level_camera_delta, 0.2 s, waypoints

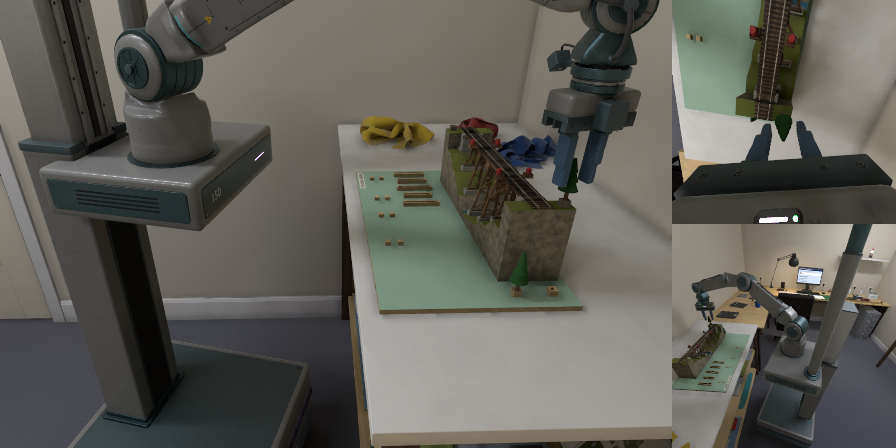R 340 255 625, 0 100 0, 96 0 29, 35. Base. Camera 440, 0 47 88, 100 0 0

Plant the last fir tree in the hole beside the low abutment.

R499468500501500500500 B500500500
